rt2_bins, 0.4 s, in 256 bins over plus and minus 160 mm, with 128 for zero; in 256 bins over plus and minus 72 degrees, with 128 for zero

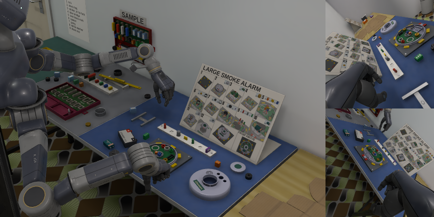R 438 -363 109, 0 1 -100, 57 82 1, 22, tips 15 19 124, 16 69 125, 6 44 74, -10 40 65, -21 39 59. L 611 166 91, 1 -1 -100, -51 86 -1, 12, tips 15 -28 124, 15 -65 125, 7 -44 74, -10 -40 66, -21 -39 59. Base. Camera 209 -1402 1070, 21 82 -53, 97 -25 -1

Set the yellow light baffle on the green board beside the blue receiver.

0 116 96 130 127 128 135 209 128 129 128 128 127 128 128 128 128 127 128 128 128 128 128 150 55 122 128 128 129 224 128 128 128 128 128 128 128 128 128 128 128 128 128 128 128 128 128 128
